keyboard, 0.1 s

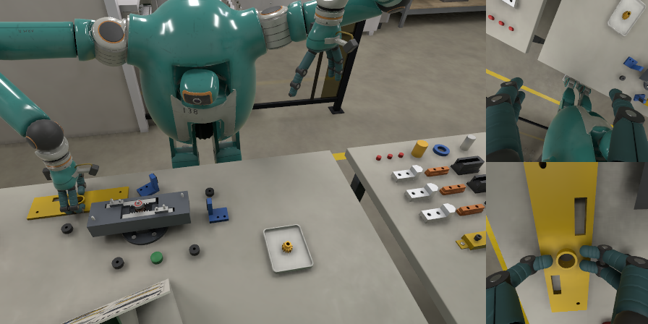R -441 690 530, 0 100 -4, 19 -4 -98, 36, tips 0 -28 128, 12 25 131, -12 25 131. L 189 396 690, 0 100 -1, -81 -1 -59, 126, tips 0 75 145, 12 -74 147, -12 -74 147. Base. Camera 1548, 1 70 71, 100 -2 0

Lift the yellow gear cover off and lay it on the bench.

R> z15 index 0 -1 0 middle 0 -1 0
